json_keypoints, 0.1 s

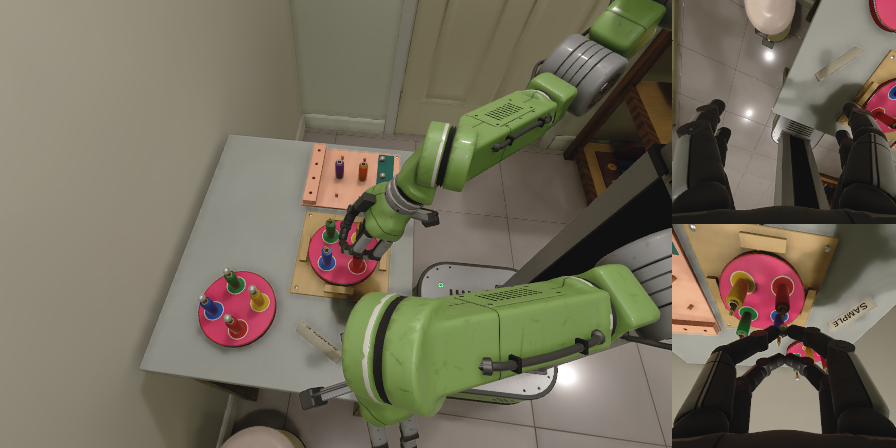R 474 88 123, 44 5 -90, -12 99 0, 7, tips 18 -12 146, 18 11 146, -18 7 144, -18 -6 145. L 426 331 164, -1 0 -100, 37 -93 0, 126, tips 18 74 147, 18 -74 147, -18 -74 147, -18 74 147. Base. Camera 468 393 696, 6 -51 -86, -99 -11 -1
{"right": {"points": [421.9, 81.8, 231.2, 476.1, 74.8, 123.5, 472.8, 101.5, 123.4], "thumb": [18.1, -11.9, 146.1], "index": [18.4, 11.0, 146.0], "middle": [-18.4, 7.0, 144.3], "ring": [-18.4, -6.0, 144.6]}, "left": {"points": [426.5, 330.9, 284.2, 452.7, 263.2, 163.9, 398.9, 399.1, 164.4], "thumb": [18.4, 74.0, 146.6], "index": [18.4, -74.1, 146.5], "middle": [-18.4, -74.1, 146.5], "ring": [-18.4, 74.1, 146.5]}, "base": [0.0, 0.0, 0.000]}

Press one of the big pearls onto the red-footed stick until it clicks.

{"right": {"points": [423.2, 81.3, 221.4, 477.1, 77.7, 113.8, 474.6, 97.6, 113.7], "thumb": [18.1, -6.5, 143.9], "index": [18.4, 4.4, 143.4], "middle": [-18.4, 4.0, 143.0], "ring": [-18.4, -2.5, 143.1]}, "left": {"points": [426.4, 330.9, 284.2, 452.6, 263.2, 163.9, 398.8, 399.1, 164.5]}, "base": [0.1, 0.0, 0.000]}
